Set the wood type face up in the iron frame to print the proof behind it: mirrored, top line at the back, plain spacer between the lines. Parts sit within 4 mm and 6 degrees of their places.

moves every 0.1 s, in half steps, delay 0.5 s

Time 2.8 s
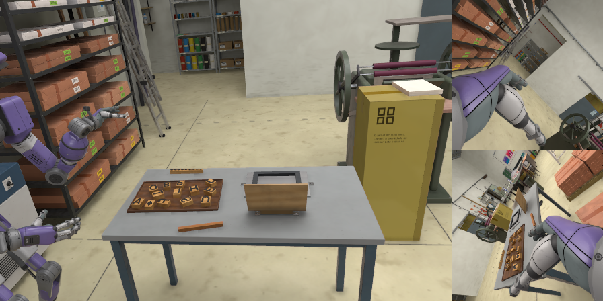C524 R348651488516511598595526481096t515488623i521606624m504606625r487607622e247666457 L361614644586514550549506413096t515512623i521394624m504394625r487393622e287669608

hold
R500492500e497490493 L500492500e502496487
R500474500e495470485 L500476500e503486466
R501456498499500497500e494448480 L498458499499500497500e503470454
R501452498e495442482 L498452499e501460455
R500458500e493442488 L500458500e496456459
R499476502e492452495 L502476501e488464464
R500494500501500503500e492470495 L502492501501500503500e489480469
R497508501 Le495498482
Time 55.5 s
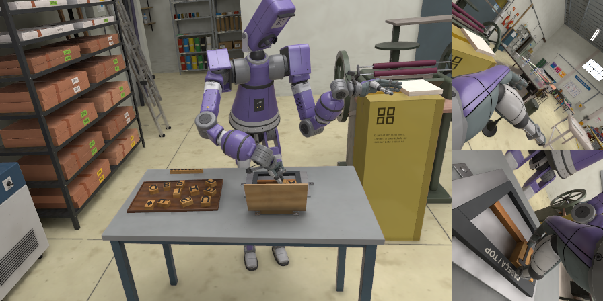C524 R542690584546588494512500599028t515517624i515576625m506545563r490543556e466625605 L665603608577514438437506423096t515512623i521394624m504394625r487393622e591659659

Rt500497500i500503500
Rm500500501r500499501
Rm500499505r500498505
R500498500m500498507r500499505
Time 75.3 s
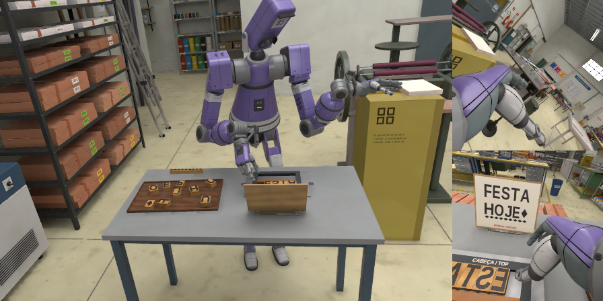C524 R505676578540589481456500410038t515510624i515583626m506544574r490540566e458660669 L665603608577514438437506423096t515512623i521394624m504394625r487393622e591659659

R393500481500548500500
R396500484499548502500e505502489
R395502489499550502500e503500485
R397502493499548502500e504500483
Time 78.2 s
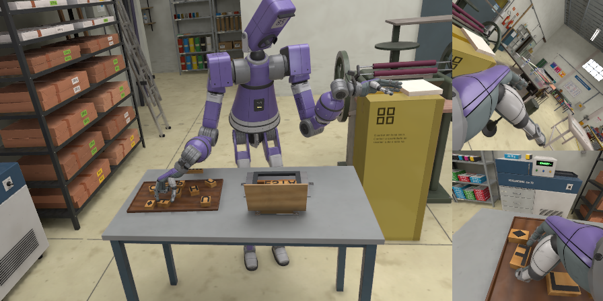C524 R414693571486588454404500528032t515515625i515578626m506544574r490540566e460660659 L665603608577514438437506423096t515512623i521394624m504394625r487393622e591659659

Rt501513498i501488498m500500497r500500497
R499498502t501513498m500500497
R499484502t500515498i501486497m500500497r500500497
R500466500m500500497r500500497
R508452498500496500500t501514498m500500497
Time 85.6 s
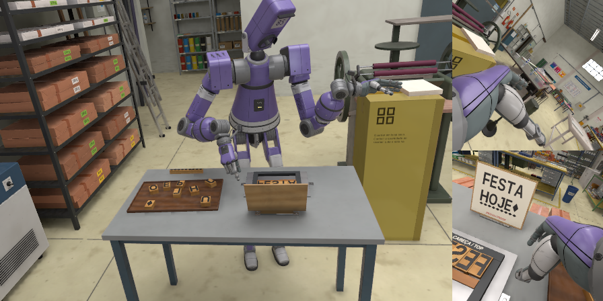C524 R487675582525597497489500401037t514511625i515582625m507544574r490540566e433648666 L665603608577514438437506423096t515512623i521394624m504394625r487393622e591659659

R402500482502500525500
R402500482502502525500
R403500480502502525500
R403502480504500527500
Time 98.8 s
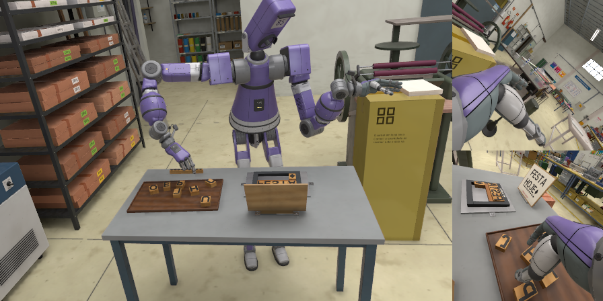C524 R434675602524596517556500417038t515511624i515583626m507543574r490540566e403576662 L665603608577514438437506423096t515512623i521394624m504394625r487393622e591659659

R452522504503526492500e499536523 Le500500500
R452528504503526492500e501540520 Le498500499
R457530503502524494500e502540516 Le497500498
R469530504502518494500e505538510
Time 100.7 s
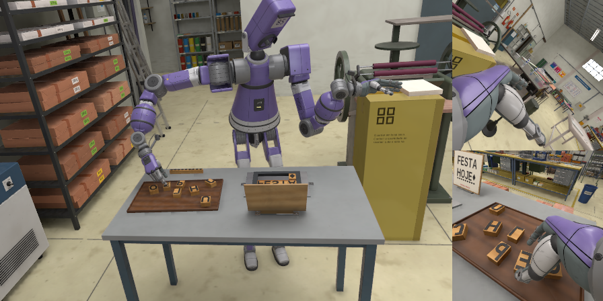C524 R410687604541591506512501401038t515511624i515583626m507543574r490540566e403594675 L665603608577514438437506423096t515512623i521394624m504394625r487393622e590658659

R499518497t500504500i500495500
Rt500504500
R500502500t500504500i500495500
Rt500504500i500495500
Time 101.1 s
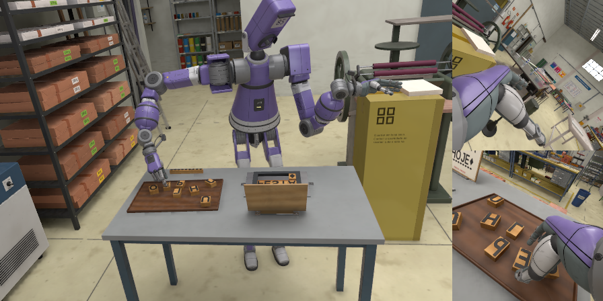C524 R410690604526597503512500401038t515511624i515583626m507543574r490540566e403592676 L665603608577514438437506423096t515512623i521394624m504394625r487393622e590658659

Rt500504500i500495500
Rt500501500i500498500
Rt500506499i500494499m500500499r500500499
Rt501511498i501489498m500500497r500500497
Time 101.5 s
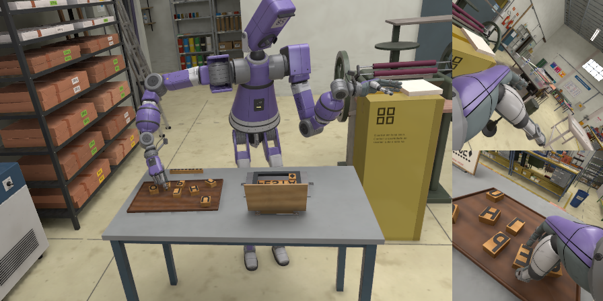C524 R410692603525597503512500401031t515515625i515578626m507543574r490540566e403593675 L665603608577514438437506423096t515512623i521394624m504394625r487393622e590658659

R500498500t501513498i501487498
R500484500t501514498i501486498m500500497r500500497
R502468501m500500497r500500497
R509452497499498502500m500500497
R518446488500494500500m500500497r500500497
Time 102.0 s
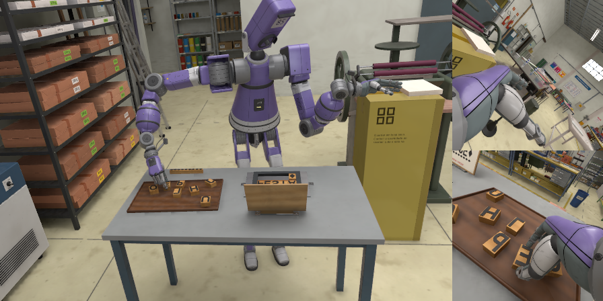C524 R410692604526597503512500401028t515516624i515575625m507543572r490540564e403593675 L665603608577514438437506423096t515512623i521394624m504394625r487393622e590658659

R534450477500490500500
R553460466500486500500m500500497r500501497
R571472458500484500500
R583480454500484500500
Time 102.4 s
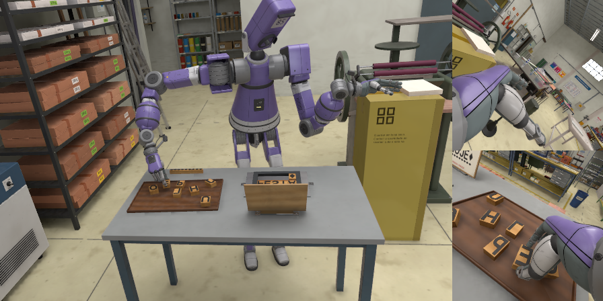C524 R411685603525597503513500401028t515516624i515575626m507543568r490540561e402589678 L665603608577514438437506423096t515512623i521394624m504394625r487393622e590658659

R592486455501486498500t500514498m500501498r500501498
R598490456501490498500
R597494461500492500500
R602496464498494499500
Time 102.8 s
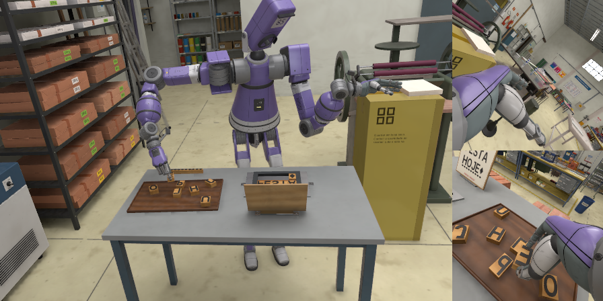C524 R421677597524597505522500402028t515516624i515575626m507544565r490541558e402584674 L665603608577514438437506423096t515512623i521394624m504394625r487393622e590658659

R599498469
R603500474500500500500
R601500480
R604500484500504500500
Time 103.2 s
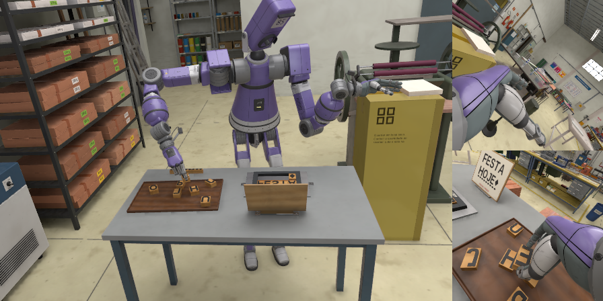C524 R442675587524597508531500405029t515516624i515575626m507544563r490542556e402585663 L665603608577514438437506423096t515512623i521394624m504394625r487393622e590658659

R602500490500508500500
R606500495498512499500e525534440
R604500501498514499500e530538439
R605500507500514500500
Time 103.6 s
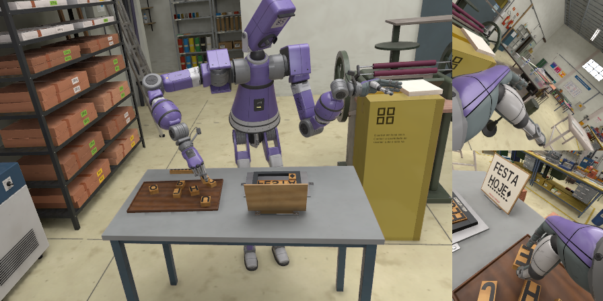C524 R464675582524597509532500405029t514516624i515575626m507544563r490542556e405591652 L665603608577514438437506423096t515512623i521394624m504394625r487393622e590658659

R603500514500514500500
R605500518498516499500
R602502523500518500500
R603506529500520500500e581566438
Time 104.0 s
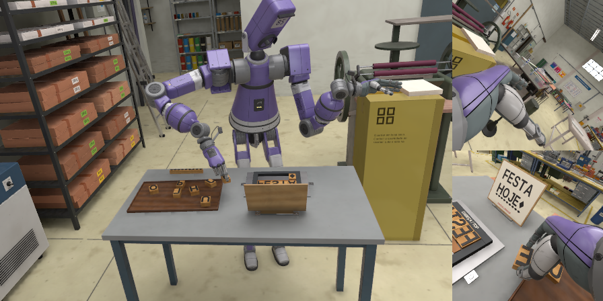C524 R487675581525597506525500403029t514516624i515575626m507544563r490542556e410599639 L665604608577514438437506423096t515512623i521394624m504394625r487393622e590659659

R598510533499518502500e588564445
R597512537500518500500e599568455
R593516541500518500500e603570467
R590520545500518500500e608568477
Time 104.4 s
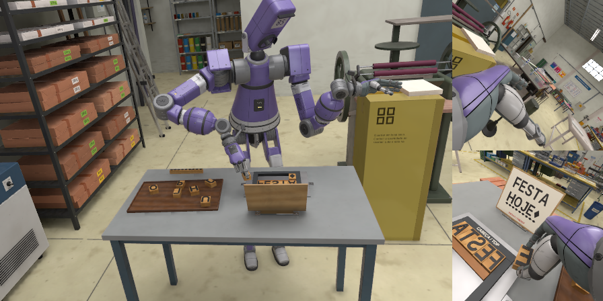C524 R509675584525597503513500401029t514516624i515575626m507544563r490542556e422612626 L665603608577514438437506423096t515512623i521394624m504394625r487393622e590659659

R578524541500516500500e599558491
R567526536500514500500
R551526528500510500500
R531522518499506502500
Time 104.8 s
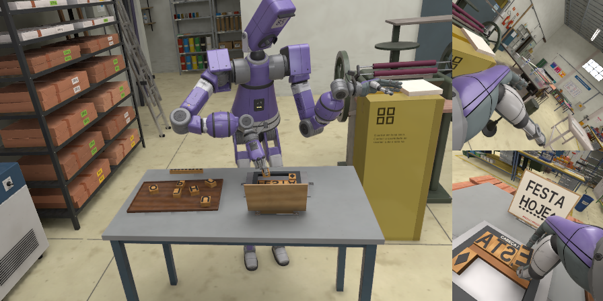C524 R530678592526597500499500400029t514516624i515575626m507544563r490542556e442627616 L665604608577514438437506423096t515512623i521394624m504394625r487393622e590659659

R515514510500504500500
hold
hold
hold
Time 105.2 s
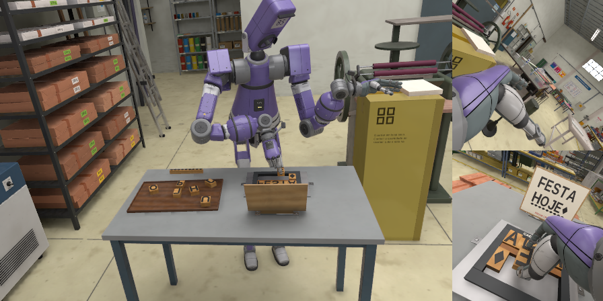C524 R546684600525597497488500401029t514516624i515575626m507544563r490542556e460638616 L665603608577514438437506423096t515512623i521394624m504394625r487393622e590659659

R500510500
R500518500
R500522500
R500522500
R501518498
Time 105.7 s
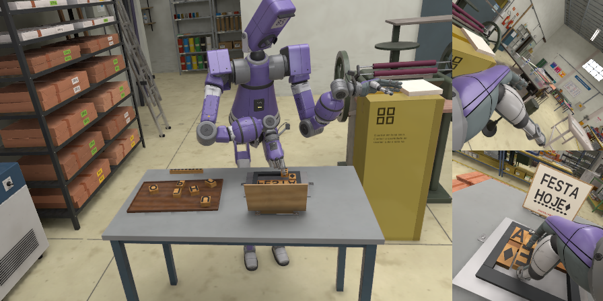C524 R547685601525597497487500401029t514516624i515575626m507544563r490542556e463639617 L665603608577514438437506423096t515512623i521394624m504394625r487393622e590659659

R502508497e502496497
R504502493
R504500491t501511499i502490498r500501500
R502502494t500504500i500496500
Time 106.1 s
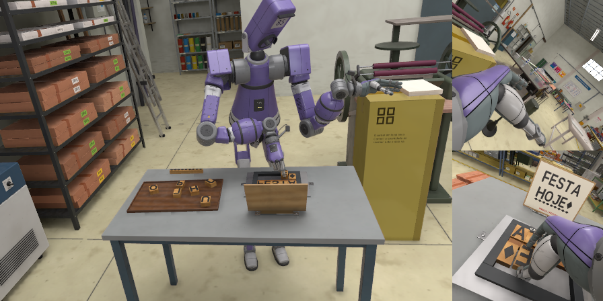C524 R547689601525597497487500401029t514516624i515575626m507544563r490542556e463641618 L665603608577514438437506423096t515512623i521394624m504394625r487393622e590659659

R500502500t500499500i500501500r500499500
Rt500499500i500502500r500499500
Rt500499500i500502500
Rt500498500i500503500
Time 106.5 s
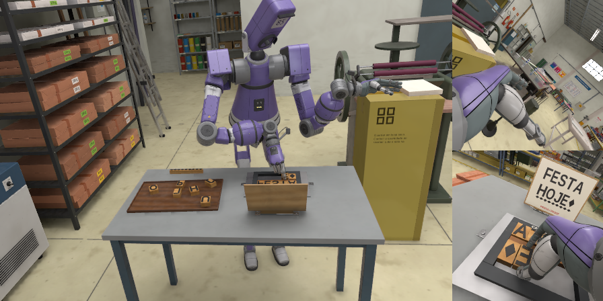C524 R547691600525597497487500401029t514516624i515575626m507544563r490542556e463640617 L665603608577514438437506423096t515512623i521394624m504394625r487393622e590659659

R500502500t501496500i500507500m500500502r500500502
Ri500507500m500499506r500499505
Rt501499500i500506500m500500506r500498506
R500500500t500501500i500504500m500500506r500499506
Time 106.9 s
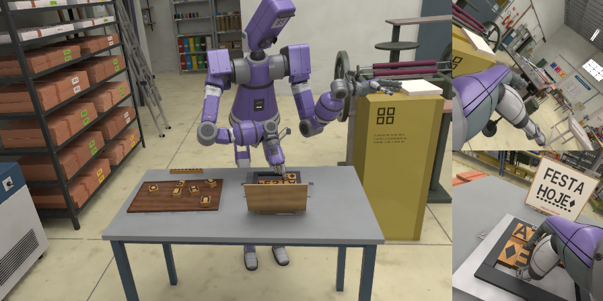C524 R548691600525597496487500401032t514514624i515576626m507544563r490542556e463640618 L665603608577514438437506423096t515512623i521394624m504394625r487393622e590659659

R500488500t500502500i500504500m500500505r500500505
R498472499i500504500
R492456495501498503500m500500503r500500502
R482452495501494506500i500499500e484474480
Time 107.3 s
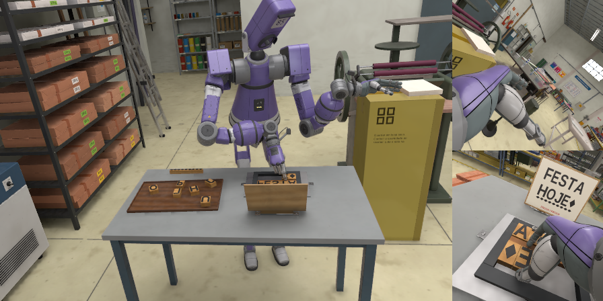C524 R548691600525597496487500401037t515510624i515580625m507544568r490541560e463640618 L665603608577514438437506423096t515512623i521394624m504394625r487393622e590659659

R463456490502488508500i500497500e466464478
R443462484501484513500t500498500i500499500e447458482
R424474481500478519500e430452490
R411480483500474522500e417444499
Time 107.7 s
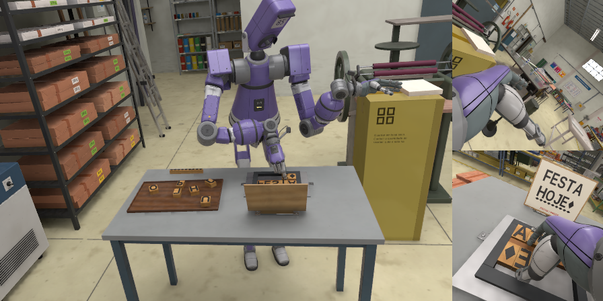C524 R547687600525597497487500401037t515512624i515584625m507544573r490541565e463639616 L665603608577514438437506423096t515512623i521394624m504394625r487393622e590659659

R405486488499472523500e414440508
R399490489498472525500e411440519
R398494496496472524500e413442531
R400498499496472524500e415444542
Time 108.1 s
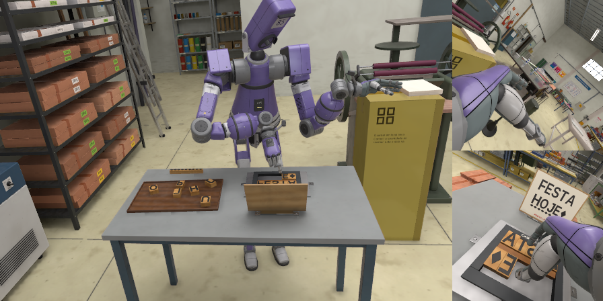C524 R537678597518598499497500400037t515512624i515582625m507544574r490540566e452630613 L665604608577514438437506423096t515512623i521394624m504394625r487393622e590659659

R399502505494470524500e418446552
R399506508492470523500
R400512514493472522500
R398514517490472522500
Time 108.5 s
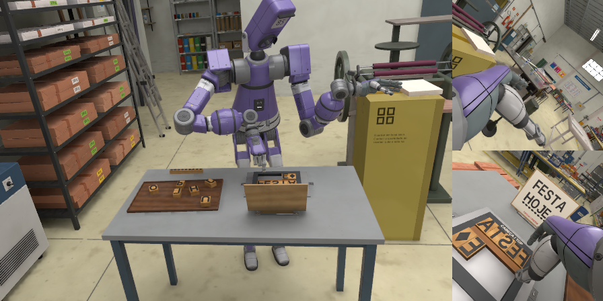C524 R513675595498600499520499402038t515511624i515583625m507544574r490540566e433618617 L665603608577514438437506423096t515512623i521394624m504394625r487393622e590659659

R404522523489472521500
R404528526489474521500
R416532526489476517500
R429536525491480513500
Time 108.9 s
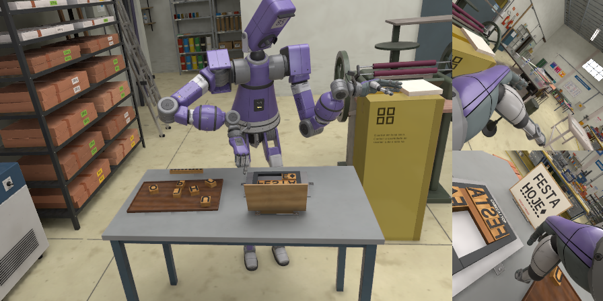C524 R491676596482598492541500409038t515511624i515583625m507544574r490540566e417607630 L665603608577514438437506423096t515512623i521394624m504394625r487393622e590659659

R446534520493486510500
R465530513496490507500
R484516506
hold
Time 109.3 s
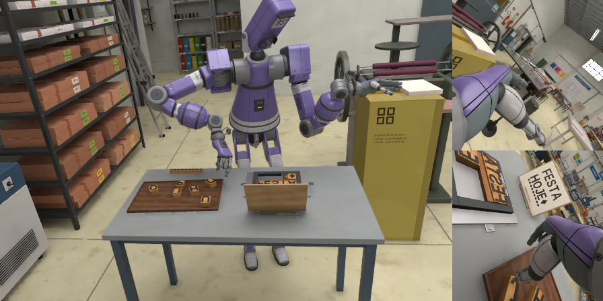C524 R472681600471594480556500417038t515511624i515583625m507544574r490540566e407598648 L665603608577514438437506423096t515512623i521394624m504394625r487393622e590659659

R500500500500500500500
hold
R500502500
R501512498
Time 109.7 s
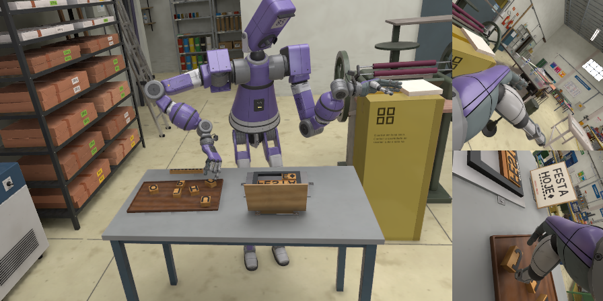C524 R462687604468591473565500424038t515511624i515583625m507544574r490540566e405596653 L665603608577514438437506423096t515512623i521394624m504394625r487393622e590659659

R501520498
R503522499
R500520500t500502500i500497500
R500514500t500505500i500495500
hold
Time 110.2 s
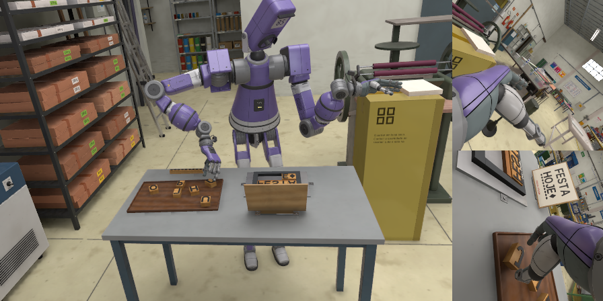C524 R462688604468591473565500424038t515511624i515583625m507544574r490540566e405597652 L665603608577514438437506423096t515512623i521394624m504394625r487393622e590659659

R500502500t500504500i500495500
Rt500504500i500495500
Ri500495500
Ri500497500
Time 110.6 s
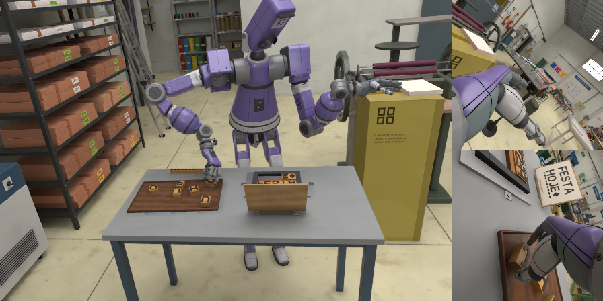C524 R462692604468591473565500424035t515512624i515580625m507544574r490540566e406599650 L665603608577514438437506423096t515512623i521394624m504394625r487393622e590659659

Rt501507499i501493499m500500498r500500499
Rt501512498i501488498m500500497r500500497
R500498500t501513498i501487498m500500497
R500484500t501514498i501486498m500500497r500500497
R501466498m500500497r500500497
R503452495500496500500m500500497
R509446489500490500500m500500497r500500497
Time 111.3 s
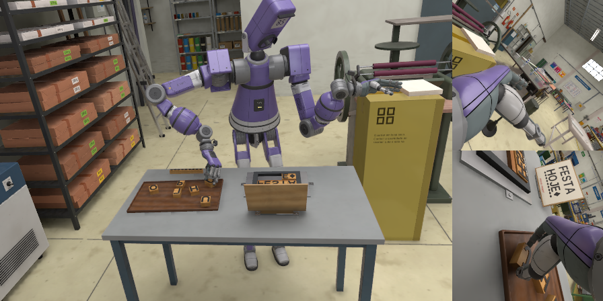C524 R462693604468591473565500424029t515516624i515576626m507544573r490540565e406599650 L665603608577514438437506423096t515512623i521394624m504394625r487393622e590659659

R520452480500482500500
R531462470500472500500m500500497r500501497
R541472462500464500500
R549478458500456500500m500500497
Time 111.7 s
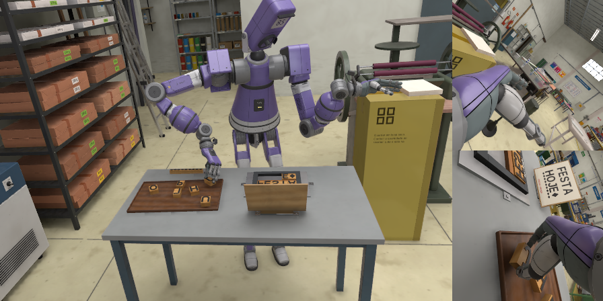C524 R462686603468591472566500425028t515517624i515575626m507544569r490540561e405596653 L665603608577514438437506423096t515512623i521394624m504394625r487393622e590659659

R551486459500454500500r500501499
R551490462500452500500e511506462
R551494466500452500500t500514498m500501499r499501499e512502455
R553496470500450500500
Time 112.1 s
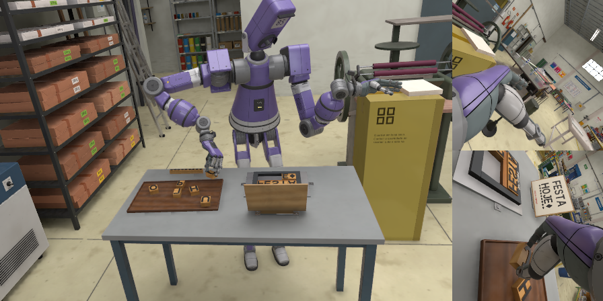C524 R467678598472591468577500436028t515517624i515575626m507544566r490541558e404593654 L665603608577514438437506423096t515512623i521394624m504394625r487393622e590659659

R553498477501452498500
R554498480501452498500
R550500485500452500500
R551500488500452500500e535482435
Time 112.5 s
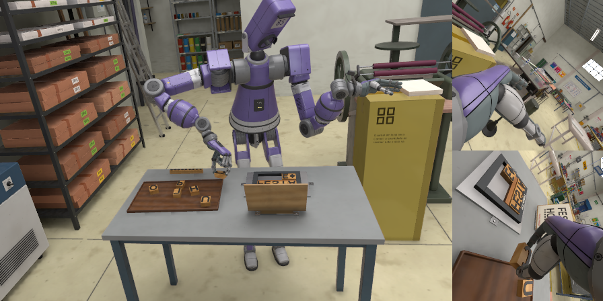C524 R480675589487591460595501470028t515517624i514575626m507544564r490542556e407594645 L665603608577514438437506423096t515512623i521394624m504394625r487393622e590659659

R550500492500452500500e534492444
R553502496500450500500e536506449
R554500502500450500500e537516455
R555498507501450498500e536520459
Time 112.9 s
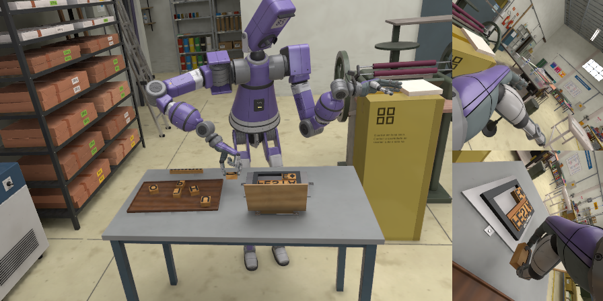C524 R491675584500591458600500501029t514517624i514575626m507545563r489543556e412593632 L665603608577514438437506423096t515512623i521394624m504394625r487393622e590659659

R556498513501450498500
R555500514500452500500
R556502517500452500500
R554506523500452500500
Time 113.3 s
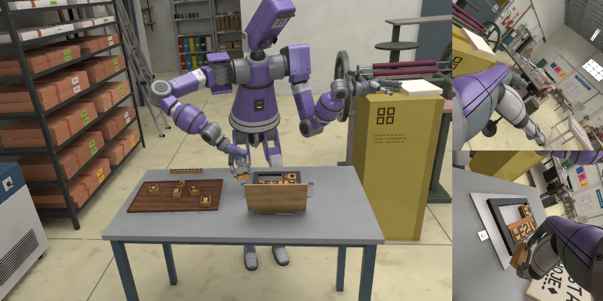C524 R502675583515591460593501536029t514517624i514575626m507545563r489543556e420593621 L665604608577514438437506423096t515512623i521394624m504394625r487393622e590659659

R554508528500452500500e557516461
R554510531500452500500e561514461
R554516535500452500500e565518463
R551522538500454500500e567522467
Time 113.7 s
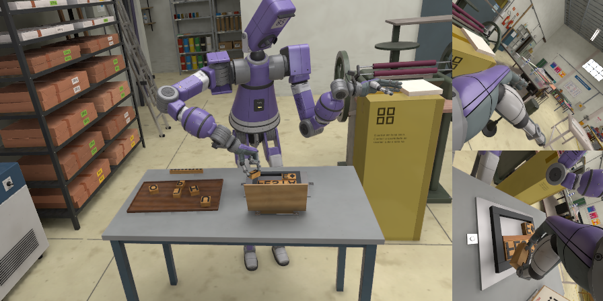C524 R516675586530591470571500570029t514517624i514575626m507545563r489543556e429598612 L665603608577514438437506423096t515512623i521394624m504394625r487393622e590659659

R548524536500460500500
R541524532500468500500
R530524527500474500500
R520522518500482500500
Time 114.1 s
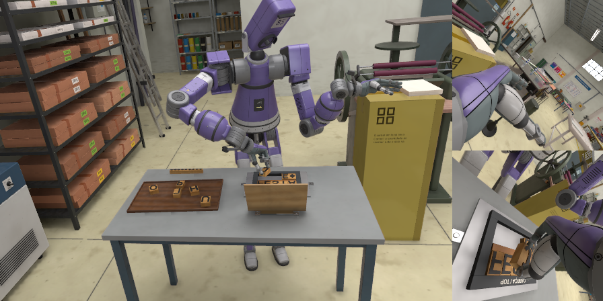C524 R528678593538591482542500591029t514517624i514575626m507545563r489543556e442602604 L665604608577514438437506423096t515512623i521394624m504394625r487393622e590659659

R509514508
hold
hold
R499510502497498501500
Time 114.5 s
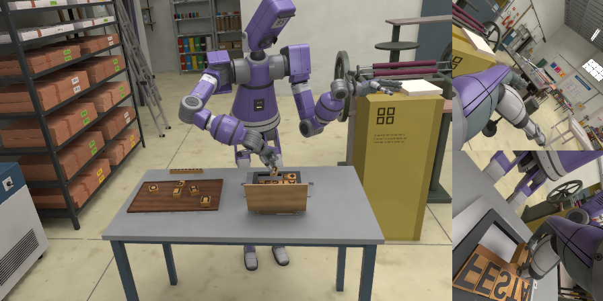C524 R538683601542591493517500599029t514517624i514575626m507545563r489543556e454607600 L665603608577514438437506423096t515512623i521394624m504394625r487393622e590659659

R501520503
R502524501
R501522498
R501516498
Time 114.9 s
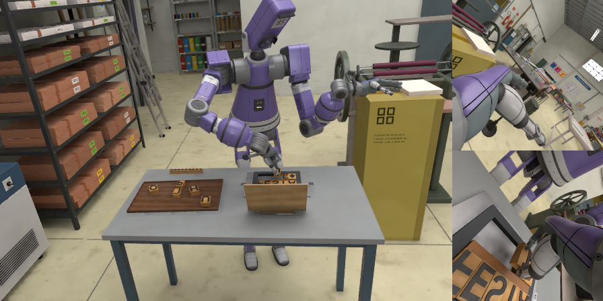C524 R539685602542591494513500599029t514517624i514575626m507545563r489543556e456608600 L665603608577514438437506423096t515512623i521394624m504394625r487393622e590659659

R502508497e507498497
R504502493
R505500492t501510498i502489498
Rt500504500i500496500
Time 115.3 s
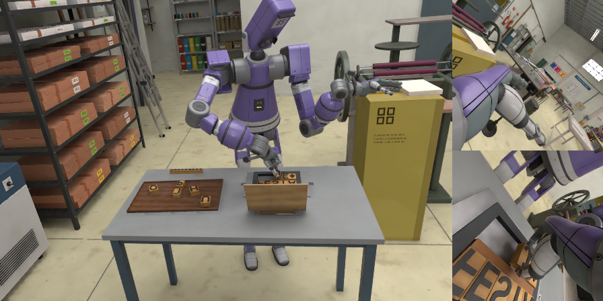C524 R539690602542591494512501599029t514517624i514575626m507545563r489543556e458611600 L665603608577514438437506423096t515512623i521394624m504394625r487393622e590659659

R498502499t500499500i500501500
R499502502t500498500
Rt500498500i500501500
Rt500498500i500502500
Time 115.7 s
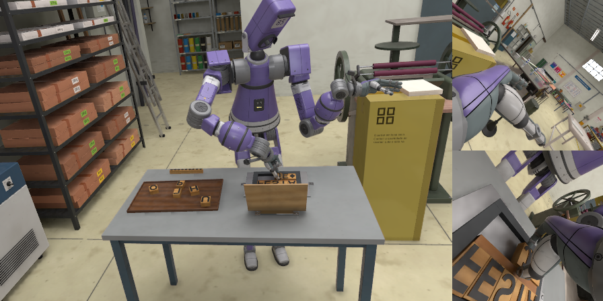C524 R540690601542591494512501599029t515517624i515575626m507545563r489543556e459611599 L665603608577514438437506423096t515512623i521394624m504394625r487393622e590659659

Rt500496500i500505500m500500502r500499502
Rt500496500m500499505r500499505
Rt500496500i500502500m500498507r501498506
R500498500t500496500m500499507r501499506
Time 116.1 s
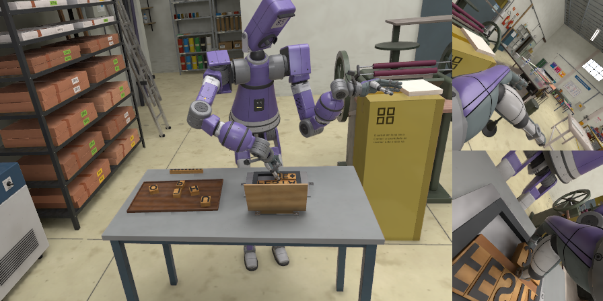C524 R540691601542591494512501599032t515514624i514578626m507545563r489543556e459611600 L665603608577514438437506423096t515512623i521394624m504394625r487393622e590659659

R500486500503500499500t501495500m500500506r500499505
R498472499
R489458498r500500502
R479452499500502500500t500501500
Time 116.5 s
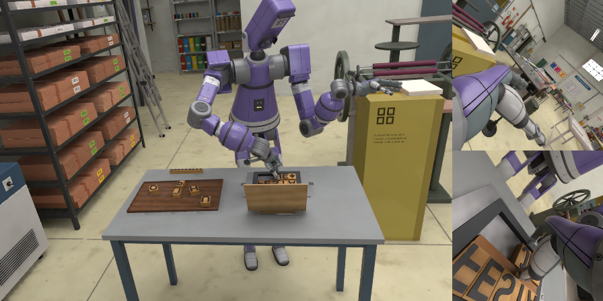C524 R540691601542591494512501599034t515513624i514582626m507543569r490541561e459611600 L665603608577514438437506423096t515512623i521394624m504394625r487393622e590659659

R460456500500506500500t500503500e452466507
R438464500500510500500t500501500i501501500e436466518
R419476500500514500500e422474532
R406482498502518501500e410478546
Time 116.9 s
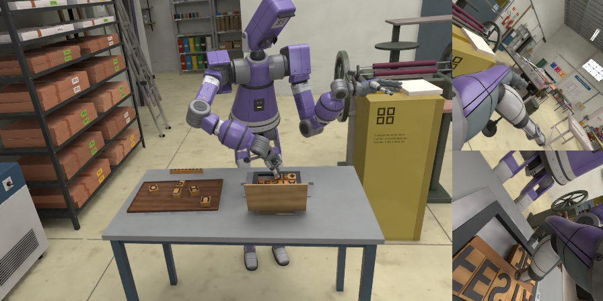C524 R539685601542591495513500599039t515509624i514582626m507544574r490540565e457608599 L665603608577514438437506423096t515512623i521394624m504394625r487393622e590659659

R400488499503522499500e408482557
R397492500501526498500e408482569
R395496501500530500500e414484577
R396498502500532500500e422482583
